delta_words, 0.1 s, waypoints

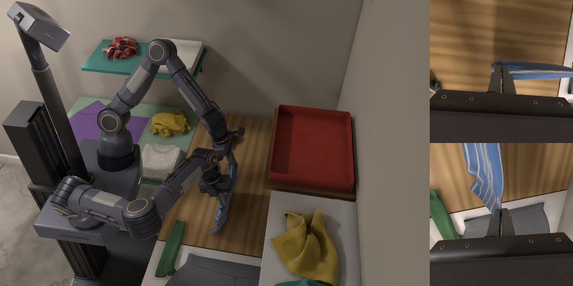R 5 1176 897, 27 96 -6, 94 -27 -21, 2. L 47 1177 1097, 33 94 -7, -22 0 -98, 2. Base. Camera 2154, -1 70 72, 100 2 0

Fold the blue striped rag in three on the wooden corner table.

R left 6 up 26 away 2 tipaway 1 tipleft 3 open 2 L left 5 up 26 away 2 tipleft 1 open 2 B500500500
